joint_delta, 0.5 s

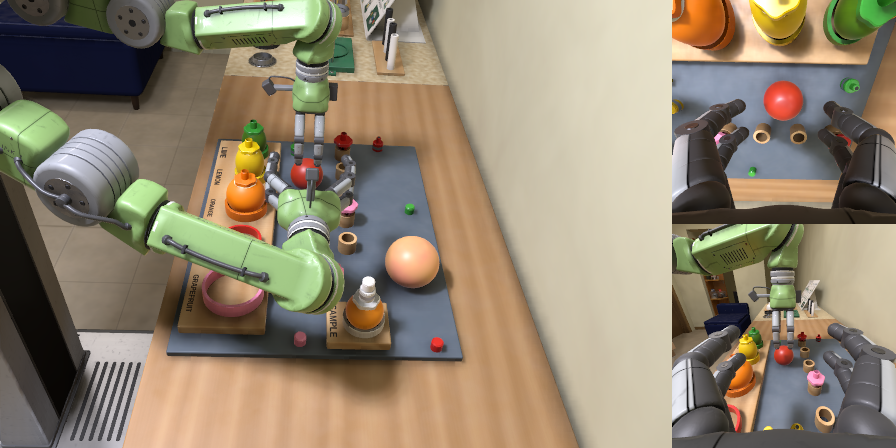R joints 17 6 48 26 137 -135 39, 531 -81 1061, 1 100 -1, 100 -1 0, 98, tips 18 -57 147, 18 57 146, -18 57 147, -18 -56 146. L joints -9 -8 77 31 45 -126 -37, 529 128 972, -1 0 -100, 1 100 0, 87, tips 19 52 146, 18 -51 146, -18 -51 147, -18 51 146. Torso joints 809. Base. Camera 519 -843 1604, 6 76 -65, 100 -3 6

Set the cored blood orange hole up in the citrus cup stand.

R499499501501500501500501t500500500i500501500m500500500r500500500 L500494474516477538481501t500500500i500500500m500500500r500500500 B500500500
